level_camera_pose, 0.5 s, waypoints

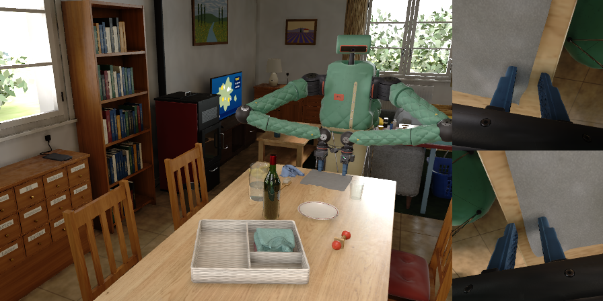R 578 792 2169, -2 100 -3, -47 -3 -88, 28. L 704 793 2100, -2 100 -3, 47 3 88, 29. Base. Camera 811, 0 30 95, 100 0 0
R644698792498600497453497412028 L676698775498600497547503588029 B500500500

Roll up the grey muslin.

R644700792498600497453496412022 L676700775498600497547504588019
